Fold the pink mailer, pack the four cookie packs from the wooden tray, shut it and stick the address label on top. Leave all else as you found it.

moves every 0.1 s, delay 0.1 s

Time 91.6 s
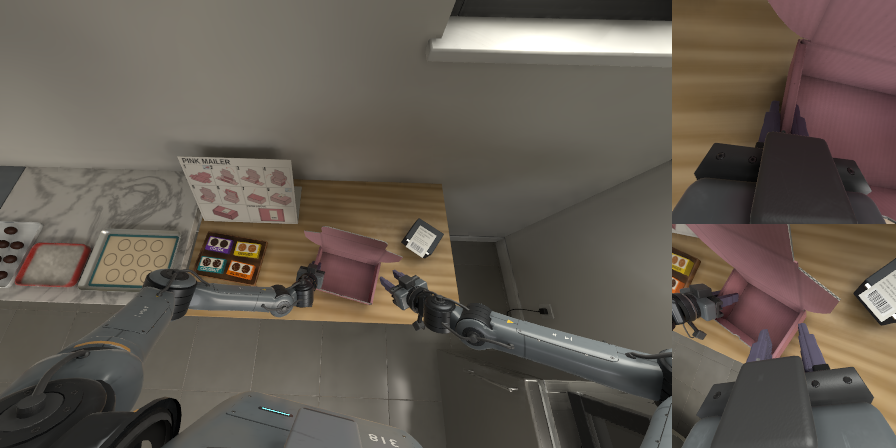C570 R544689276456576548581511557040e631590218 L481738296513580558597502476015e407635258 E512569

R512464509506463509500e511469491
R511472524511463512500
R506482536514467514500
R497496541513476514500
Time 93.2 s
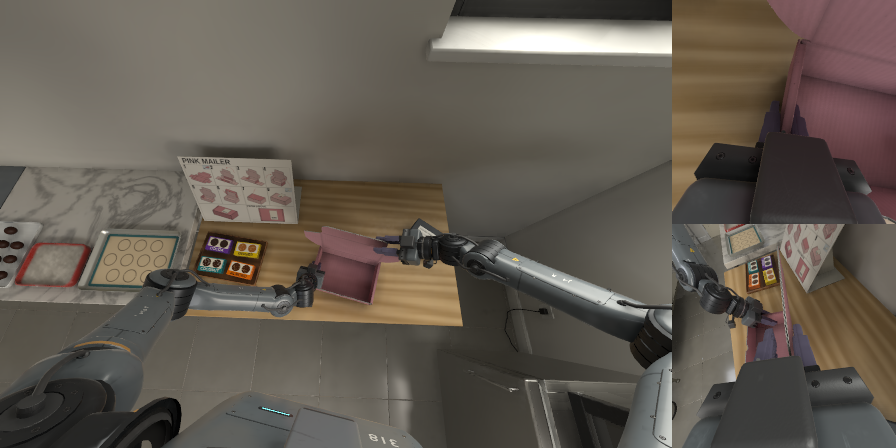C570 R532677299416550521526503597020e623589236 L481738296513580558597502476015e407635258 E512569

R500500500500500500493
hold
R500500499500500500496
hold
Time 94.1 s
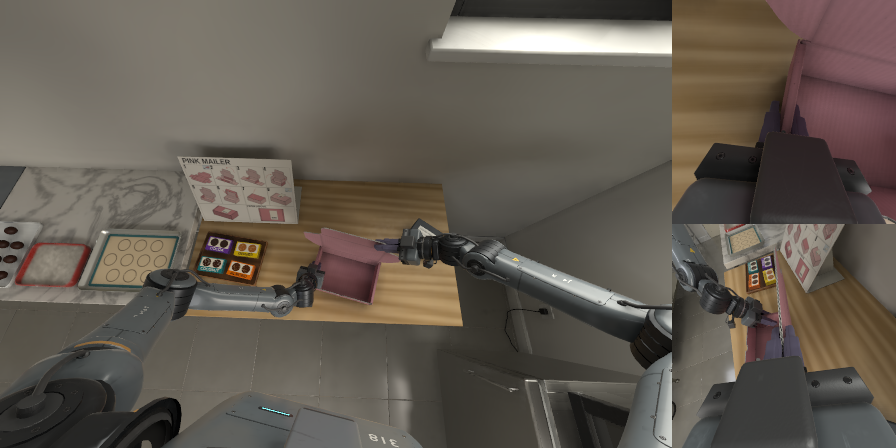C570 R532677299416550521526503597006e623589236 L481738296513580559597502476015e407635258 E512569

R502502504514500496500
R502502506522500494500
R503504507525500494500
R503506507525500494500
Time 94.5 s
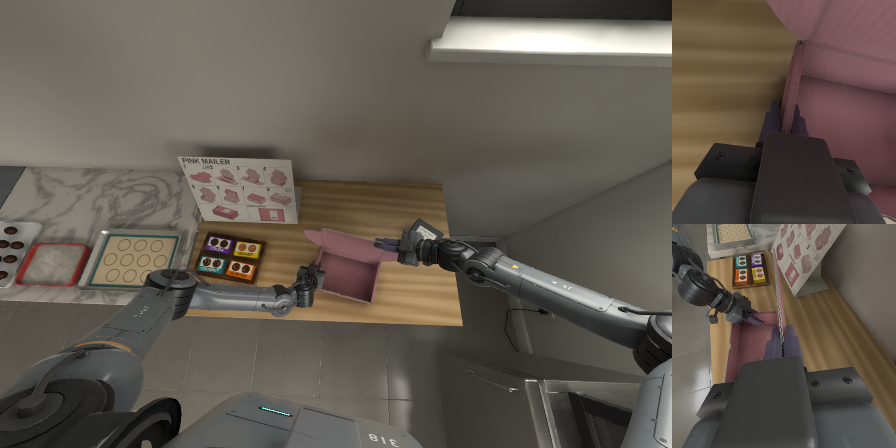C570 R532677301420548535525474593007e624591233 L481738296513580558597502476015e407635258 E512569

R503508507525500493500e498511496
R503510507526500493500e496513498
R503512508526500493500
R503514507525499493500 L498503501
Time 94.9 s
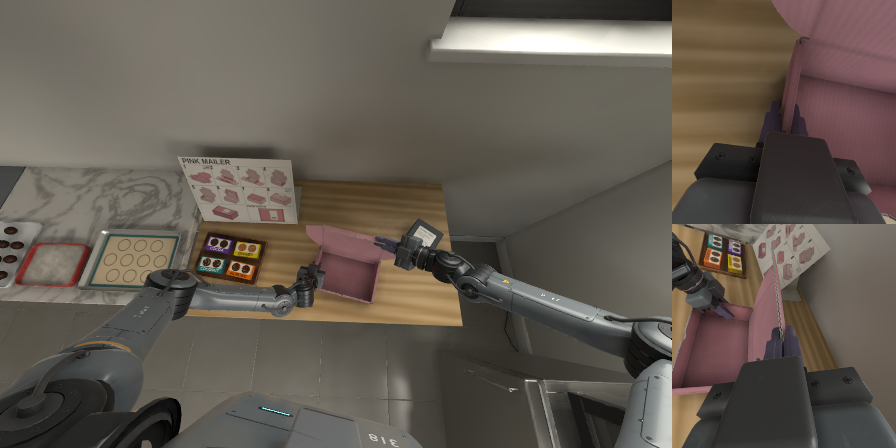C570 R533680304424541550521443579006e623595231 L481738295513580558597502476014e407635258 E512569

R503515507525499493500
R503517507525500494500
R503518507524500494500
R503520507523500493500
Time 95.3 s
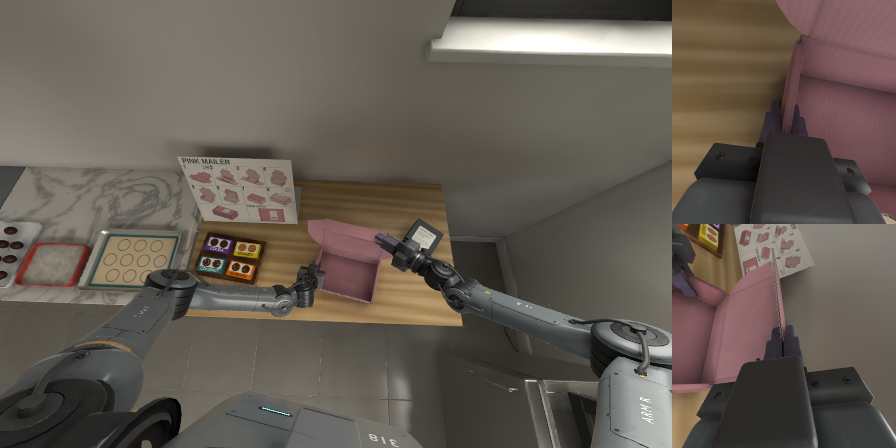C570 R534685309427524564513413547006e617608231 L481738295513580558597502476014e407635258 E512569

R503521507523500493500e473533502
R503522507523501494500e467536500
R503522507523501494500
R502519504518501495500
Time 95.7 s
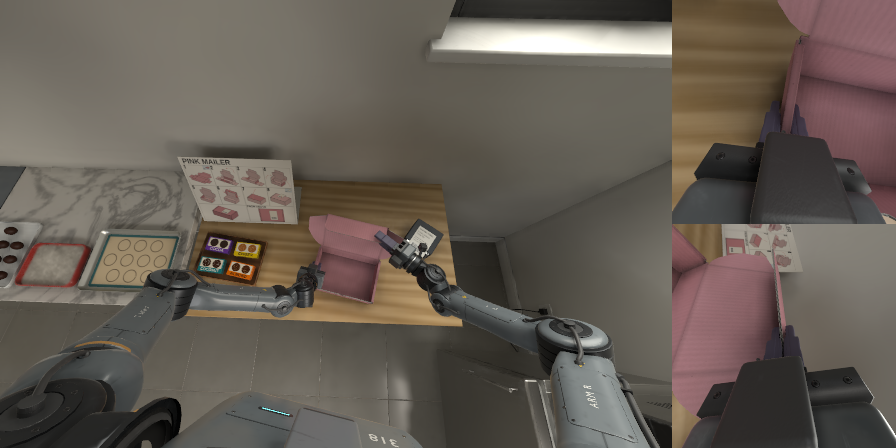C570 R536692313428508569504401516006e607619231 L481738295513580558597502476014e407635258 E512569

R501512500508501498500
R501507498501501500500
hold
hold
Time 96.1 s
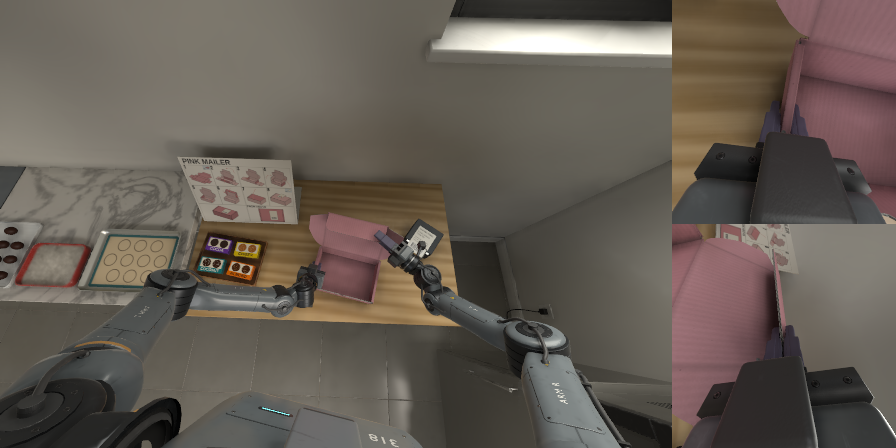C570 R536695314428501570501400502006e598628230 L481738295513580559597502476014e407635258 E512569

R500502495494501501524
R500499493490501502500
R500498493488501503500
R502496494489501503500
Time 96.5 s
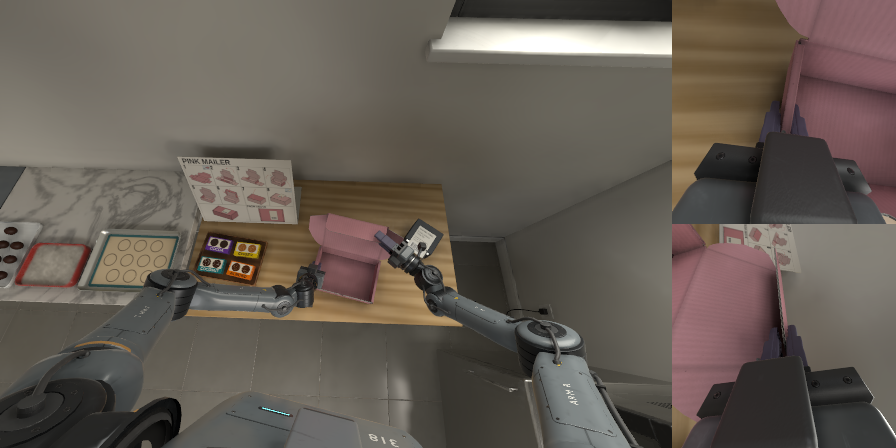C570 R536694313429506570502401511019e601625230 L481738296513580559597502476014e407635258 E512569

R516495493492500503500
R531497489494500502500
R539498488493500501500
R538498489489501501504e525477492 L498503500502500501516
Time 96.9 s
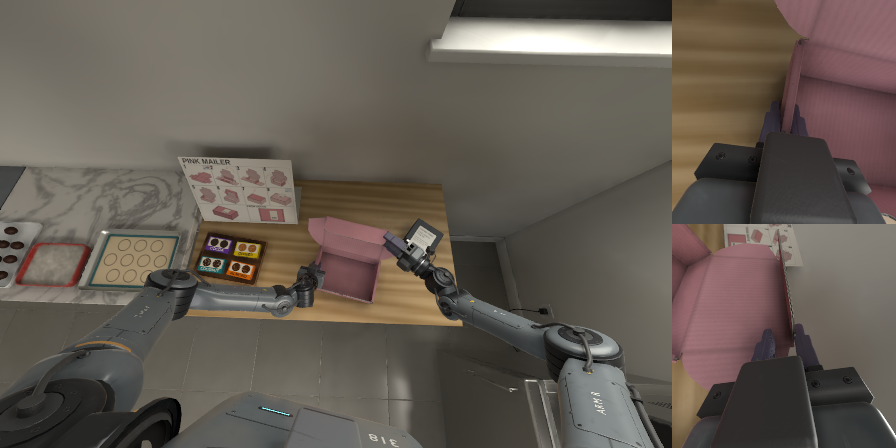C570 R546692309429513569506403524031e613617227 L481738296513580559597502476014e407635258 E512569

R533498491480502501500e528466497
R525497493471503501500 L498502501
R519496494467504501500 L498497501
R514497494467504502500e520464494 L499489499502500500505e496495506
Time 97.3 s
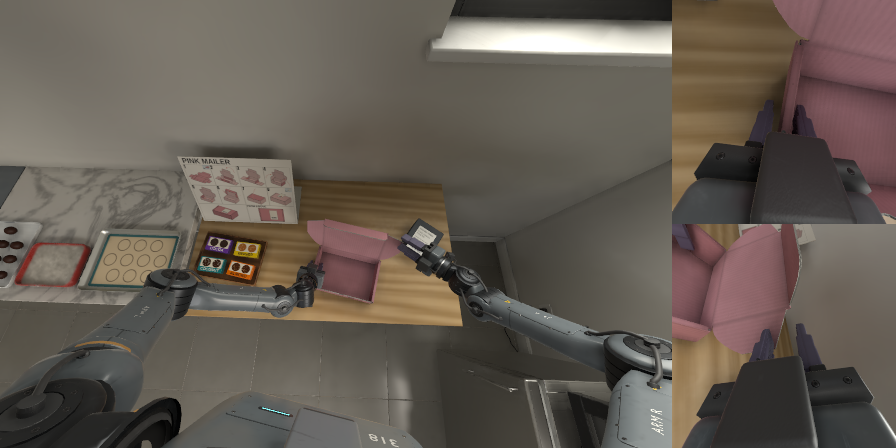C570 R557691305431534564510416554035e622604225 L481737296512580559597503477030e407635258 E512569

R511496494467503502500e514470497 L497475494499501499500e485488508
R511495494466503501500 L495464489496502500537e474483506
R511495495466504501500 L489462487495506502500e467479504
R511495494466504501500 L482466489494511503500e462475502
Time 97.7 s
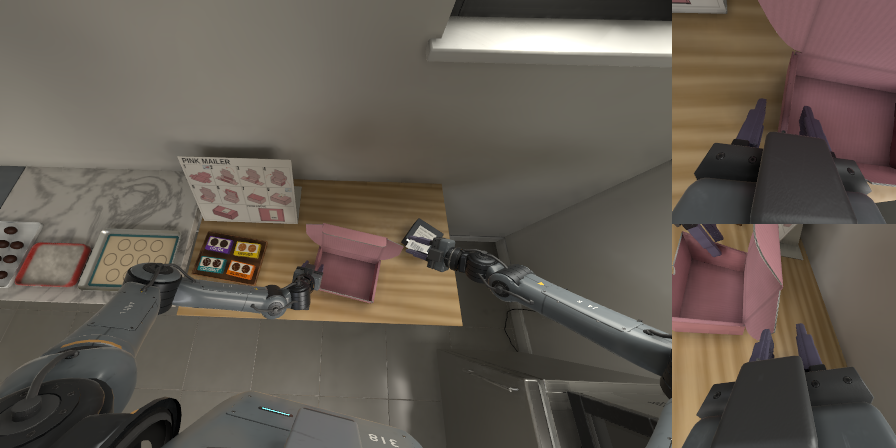C570 R564688302434563541517460590035e629587226 L479723291514582555596502472064e396628261 E512569

R510495494466503501500 L466478494493520507500e456467500
R511494494467503501500 L453490500493528510500e456461500
R510493493467504502500 L447496502493531511500e461458501
R510493493468503502500 L446497501492532512500e468459501
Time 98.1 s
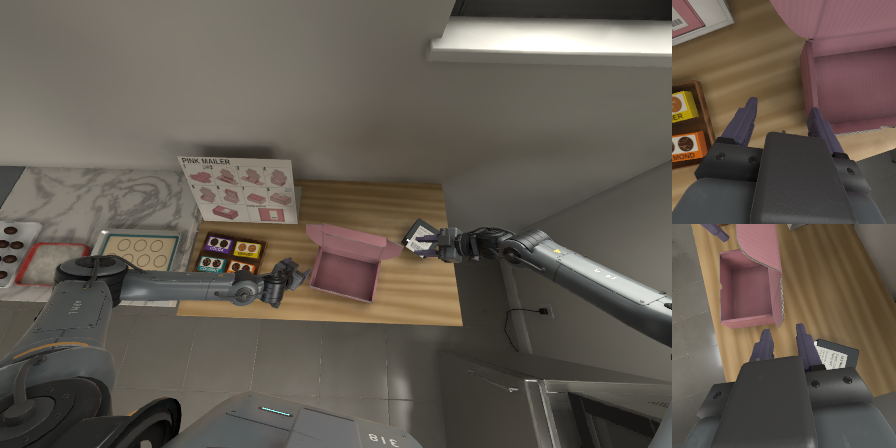C570 R569685299433574510523509597035e626581235 L460716290520590540578510438072e378612262 E512569

R506495497480502501500 L444496500492532512500e474462499
L443496501492531512500e479466498
R499501499499499500500 L444497500492531512500e484472498
L444497501492532512500e487476498
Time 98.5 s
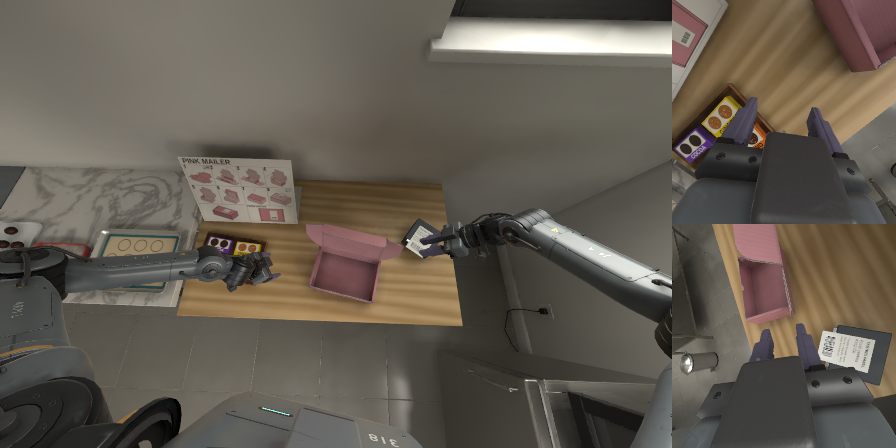C570 R570684298433574497525526593035e622580240 L436715290517597520538512408072e368597261 E512569

L444496502493532512500e491480499
L444498501493531512500
L449508501493528511500
L457519502494524510500
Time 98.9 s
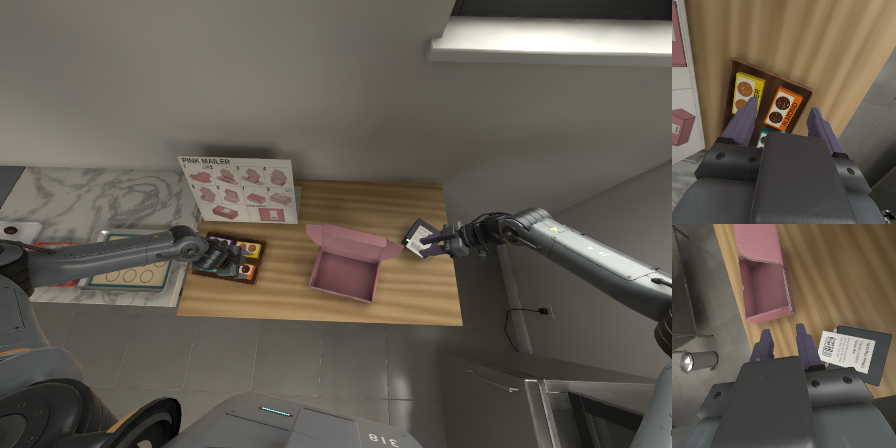C570 R570684298433574497525526593035e622580240 L411715291505600503490504401072e365590260 E512569

L475532501497514506500
L492538500499505502500
L499526499
hold
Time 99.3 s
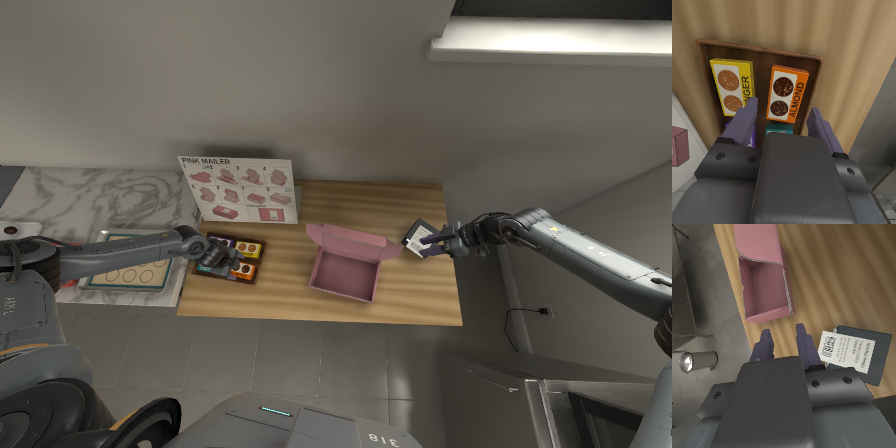C570 R570684298433574497524526593035e622579240 L405727291500600500477500403072e369596263 E512569

hold
hold
hold
hold
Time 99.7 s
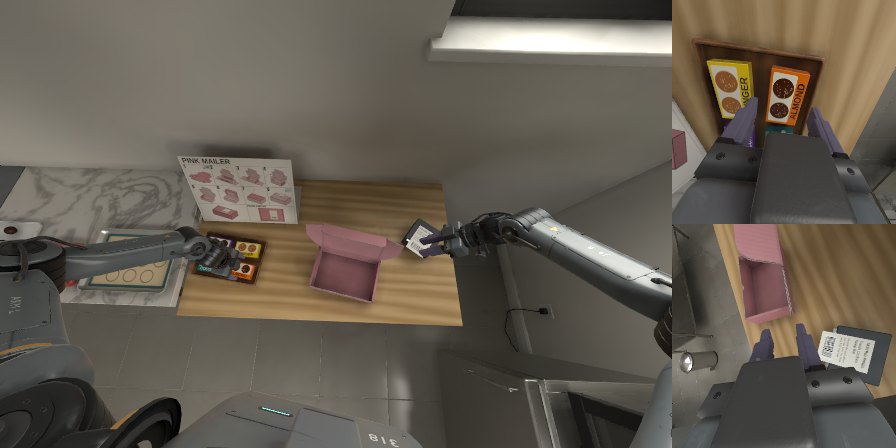C570 R570684298433574497524526593035e622580240 L405728291500600500477500403072e370597264 E512569

L499513499500500500497
L498525498
L499527497
L499522499
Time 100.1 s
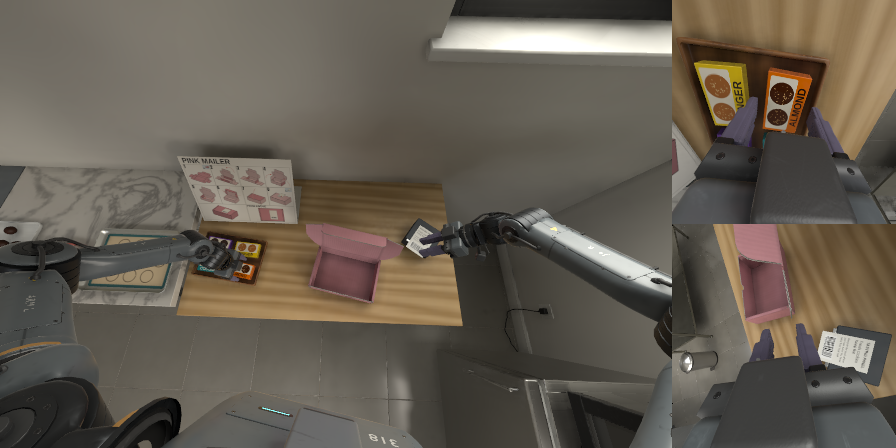C570 R570684298433574497525526593035e622580240 L404736290500600500477500403072e374602265 E512569

L500512500500500500496
L500504500500500500497
hold
L500500500500500500497
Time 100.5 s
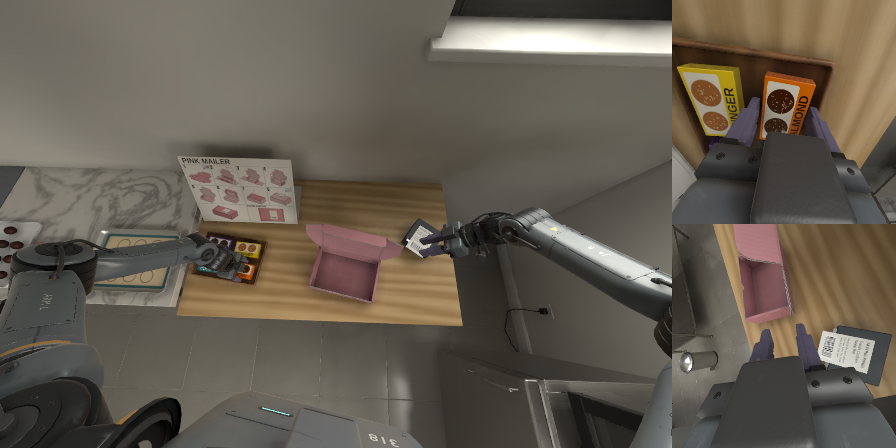C570 R570684298433574497524526593035e622580240 L404740290500600500477500403066e376605265 E512569

hold
L500499501500500500497
Le501498503
L500500500500500500497
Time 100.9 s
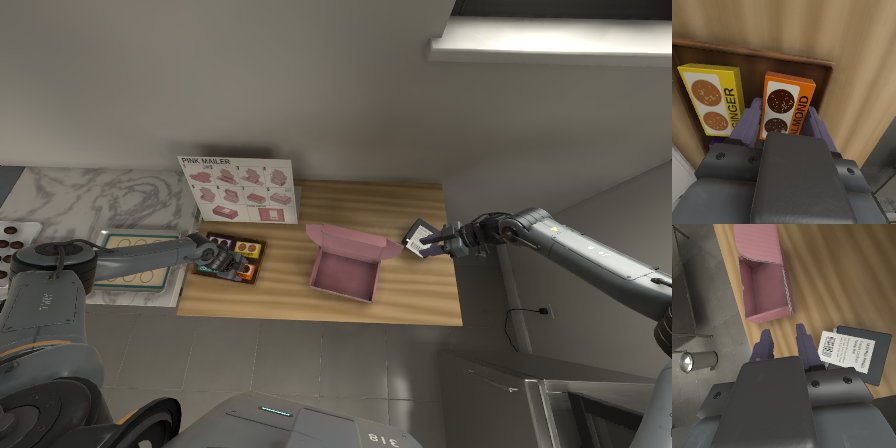C570 R570684298433574497524526593035e622580240 L404739290500600500477500403060e376604266 E512569

hold
L500500499500500500497
hold
L500498500
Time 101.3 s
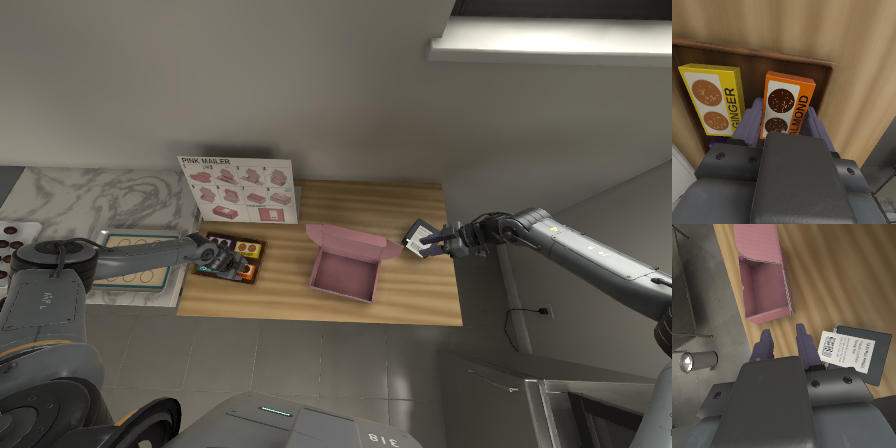C570 R570684298433574497524526593035e622580240 L404739290500600500477500403057e376604266 E512569

L500486500
L500470501
L502453501500499500500
L508444500500496500500
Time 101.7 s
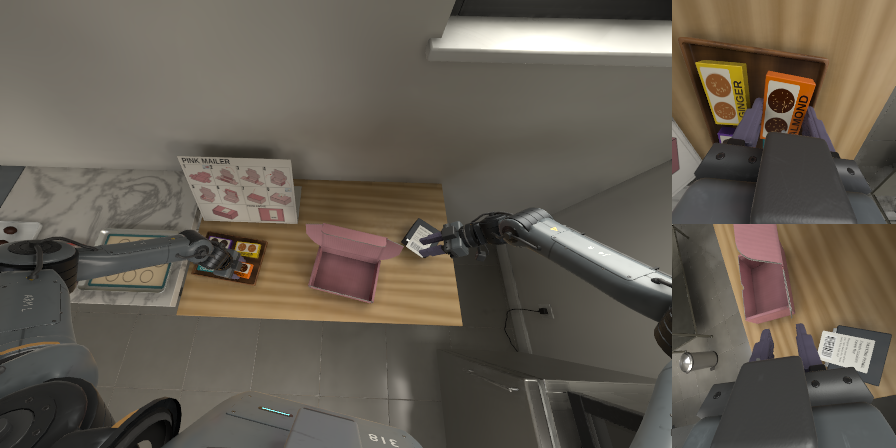C570 R570684298433574497524526593035e622580240 L405727290500600500478500403056e369596263 E512569

L528454498501489499500
L550470497501482498500e505496509
L563486496501477498500
L565496497501475498500
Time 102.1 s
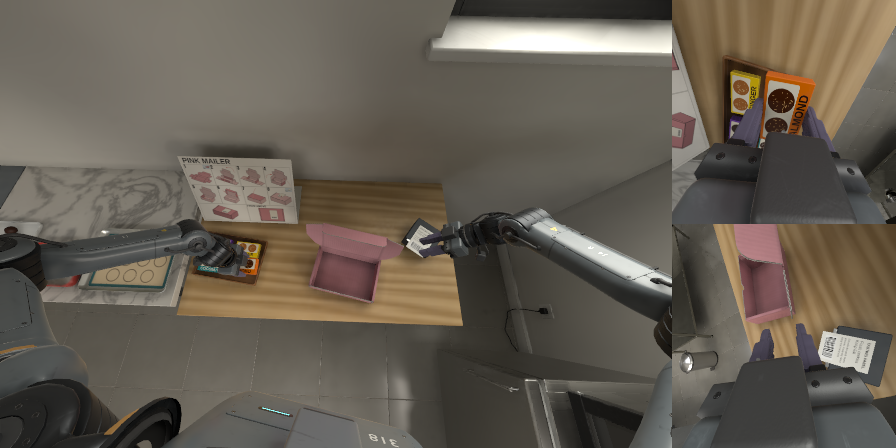C570 R570684298433574497524526593035e622580240 L423712289502600502503502400056e370593265 E512569

L566501495500475498500
L566501496501475498500
L566501496501475498500e540526521
L565501496501475497500e544526519
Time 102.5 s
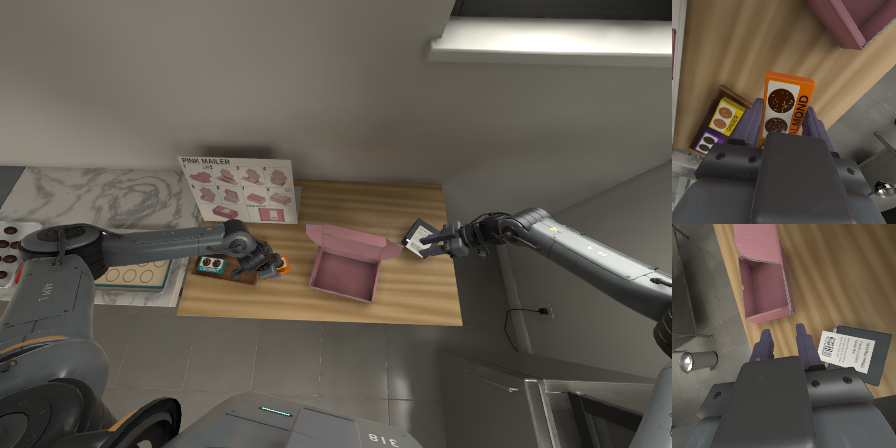C570 R570684298433574497524526593035e622580240 L453713287504600505540503408056e385605275 E512569

L565501497502474497500e547526515
L564501495501474498500
L565501496501475498500
L565501496501475498500
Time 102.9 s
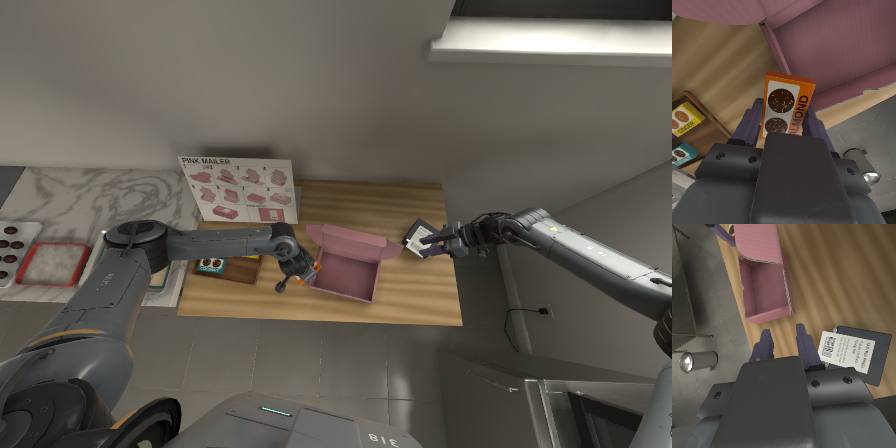C570 R570684298433574497524526593035e622580240 L482713285505600508572502431056e408617280 E512569

L565501496501475498500
L565501496502475498500e561517496
L565500496502475498500e563513493
L560500496501477498500e558510489
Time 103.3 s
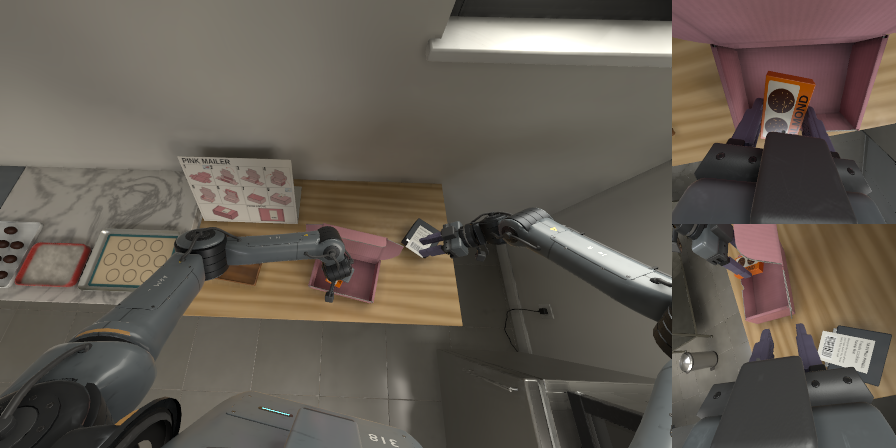C570 R570684298433574497524526593035e622580240 L511714284504599512593501463056e436625278 E512569

L536500497501485498500e535505492
L511499499
L498500501
hold
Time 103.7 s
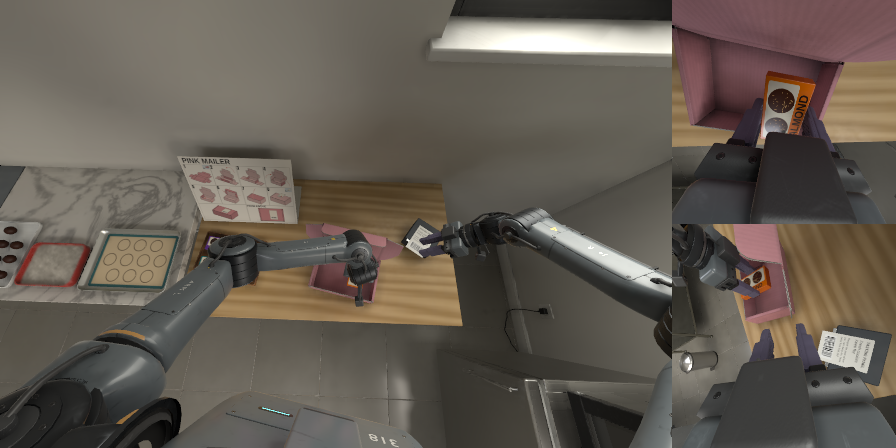C570 R570684298433574497524526593035e622580240 L520713283503599513597500476056e445627275 E512569

L500504500
L499522500496500501500
L499542500493500502500
L501550500492500502500
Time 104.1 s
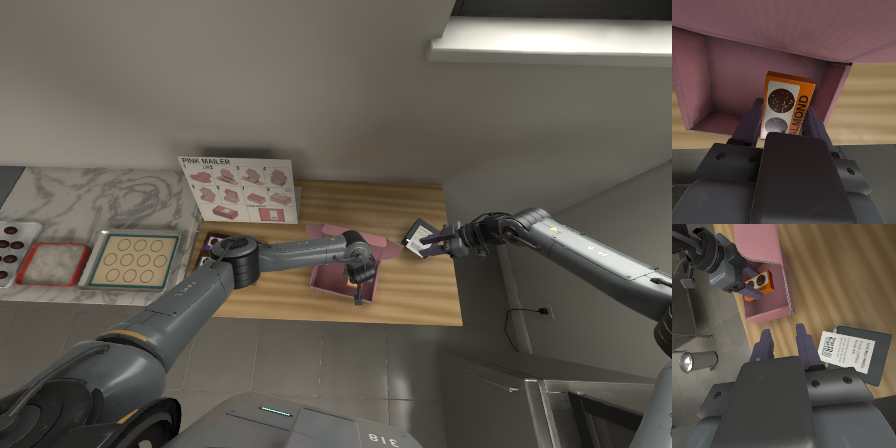C570 R570684298433574497524526593035e622580240 L520723283502600508597500476056e448628273 E512569

L501547500492500502500
L500535500495501501500
L500522500498500500514
L499511500
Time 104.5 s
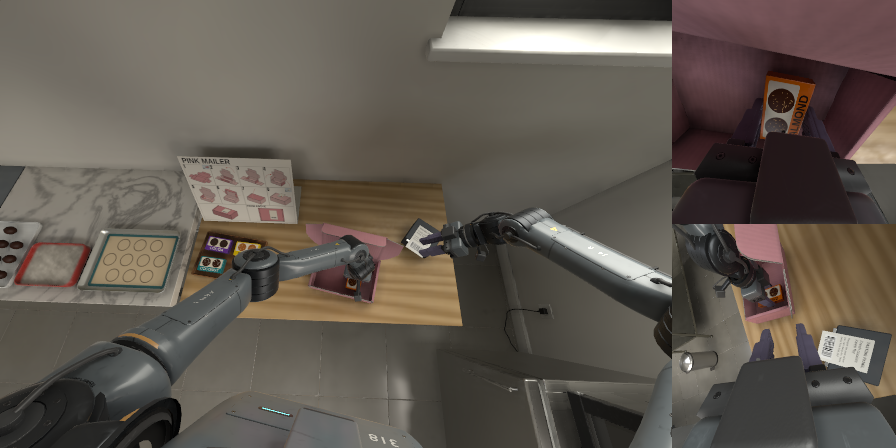C570 R570684298433574497524526593035e622580240 L520740283500600500597500475056e458630268 E512569

hold
L500501500
hold
hold
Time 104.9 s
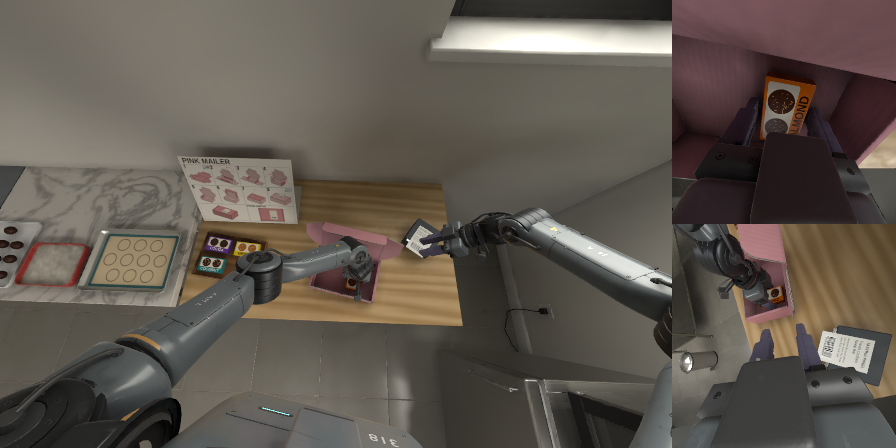C570 R570684298433574497524526593035e622580240 L520740283500600500597500476070e458630267 E512569

L500496500501500500500
L500476500504500499500e481496512
L500454500506500498500e469493519
L494444503507502498500e466492519
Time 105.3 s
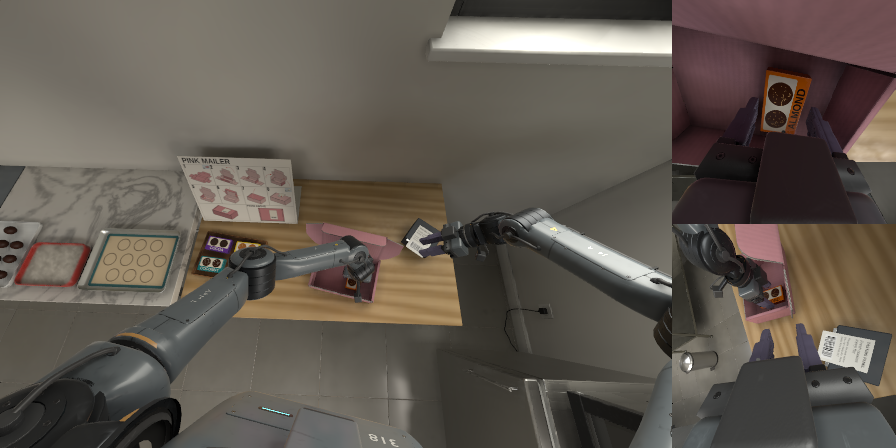C570 R570684298433574497524526593035e622580240 L520730283501600505597500476070e451629272 E512569

L487443504507505499500e466491518
L470457508505511500500e459489517
L451480513502518501500e448486515
L438495516500523502500e441483513
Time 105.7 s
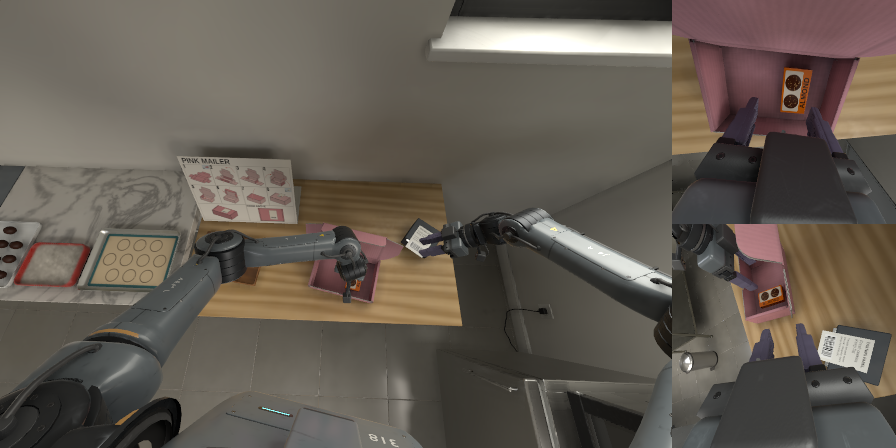C570 R570684298433574497525526593035e622580240 L511712285504599512593501464070e438626277 E512569

L436499516498524502500e441481508
L438500516498523502500e444479504
L438500516498523502500e448477500
L437500516498524503500e451476497
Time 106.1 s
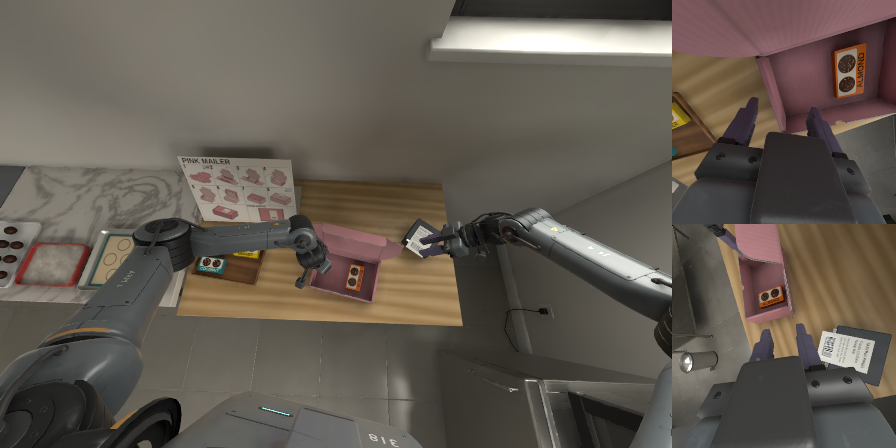C570 R570684298433574497525526593035e622580240 L479712293505600508571502430070e407614281 E512569

L437500515499524502500e455475494
L438500515499523502500
L437500516498523502500
L438500516498524502500
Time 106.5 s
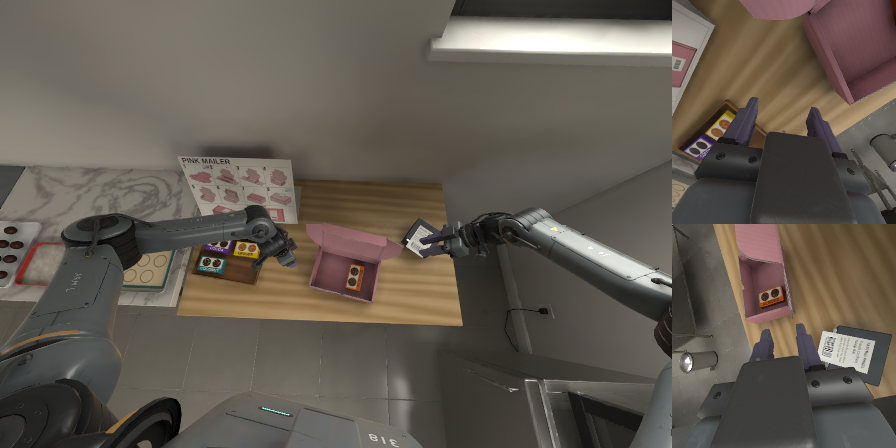C570 R570684298433574497524526593035e622580240 L451712300504600504541502409070e388604277 E512569

L438500516499524502500
L437501515499524502500
L438501515499523502500e480480491
L443508515499521502500
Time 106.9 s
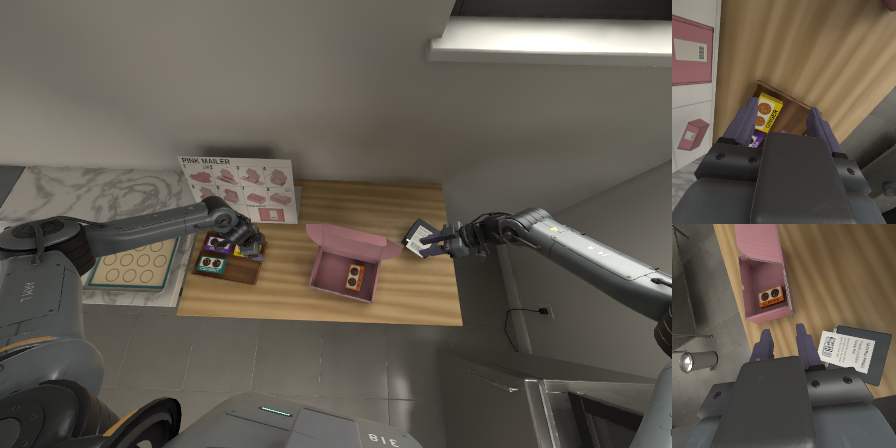C570 R570684298433574497524526593035e622580240 L427712306502600501510501401070e378597273 E512569

L451519513499519502500
L468532507499513502500
L487540503
L498531500
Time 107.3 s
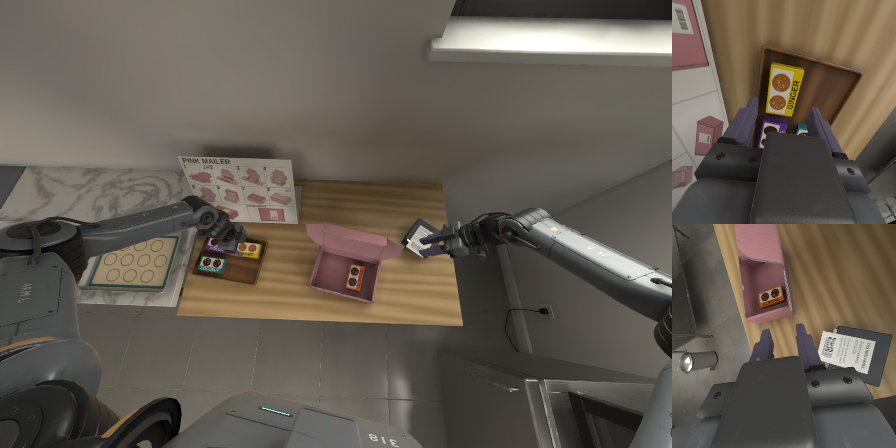C570 R570684298433574497524526593035e622580240 L408725311500600500487500401070e379599272 E512569

L501513499
L500501501501500500500
hold
hold
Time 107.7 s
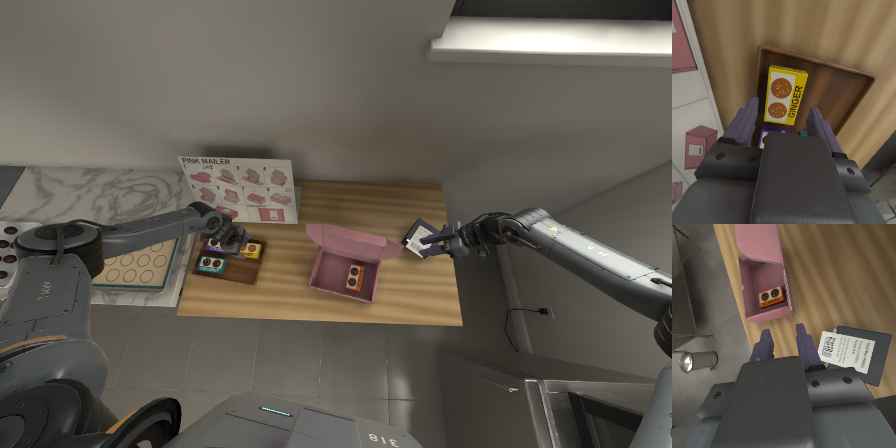C570 R570684298433574497524526593035e622580240 L408728311500600500487500401070e380601273 E512569

L499509500
L497522502
L499527501
L500523501500500500497
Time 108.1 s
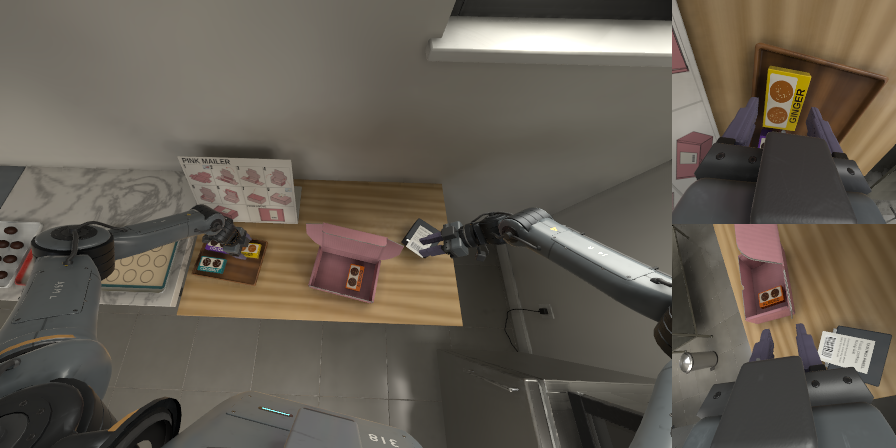C570 R570684298433574497524526593035e622580240 L408736312500600500487500401070e384606273 E512569

L499515500
hold
hold
L500501500499500501497
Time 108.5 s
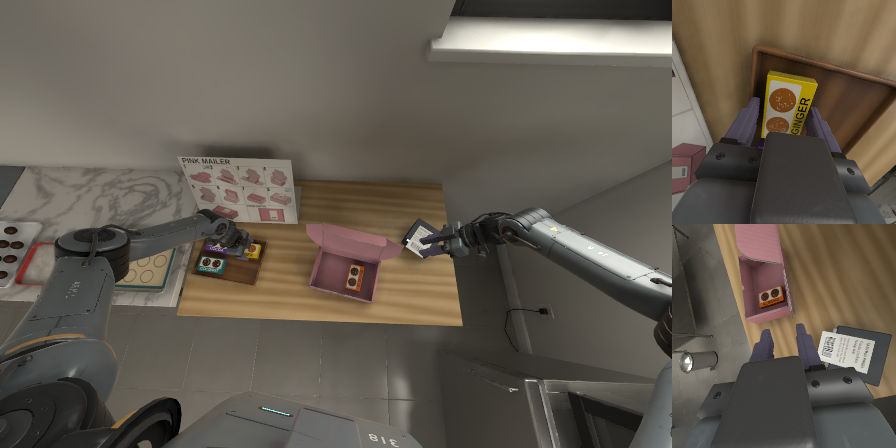C570 R570684298433574497524526593035e622580240 L408739312500600501487501401067e386609273 E512569

hold
L500502499499500500497
hold
L500502499500500500497
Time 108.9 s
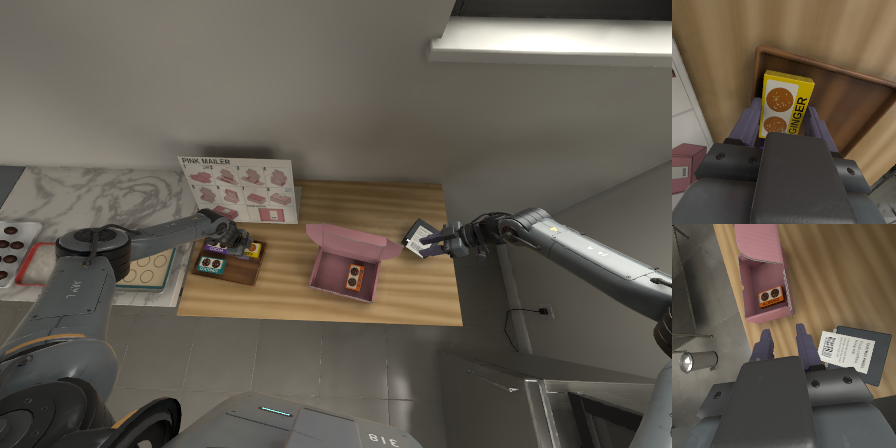C570 R570684298433574497524526593035e622580240 L408739312500600500487500401061e387609273 E512569

hold
L500501498499500501497
hold
L500501498
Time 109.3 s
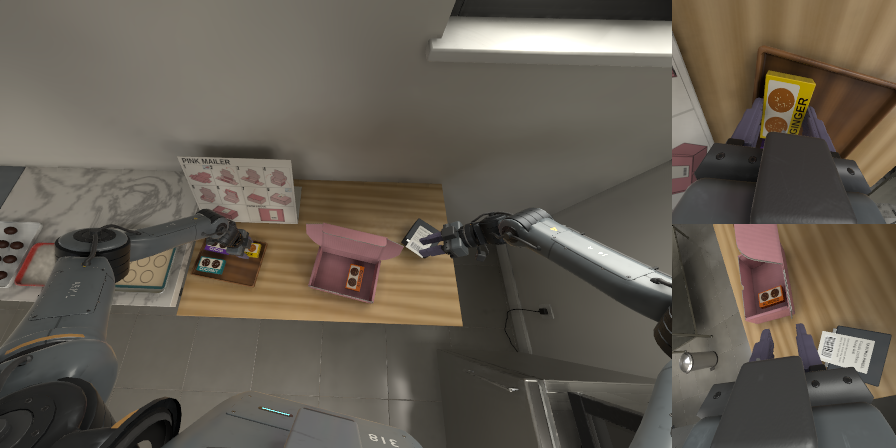C570 R570684298433574497524526594035e622580240 L408739312500600501487501401057e386609273 E512569

L500492498499500500500
L500478498
L500460501500499500500e479473500
L502447500500498500500
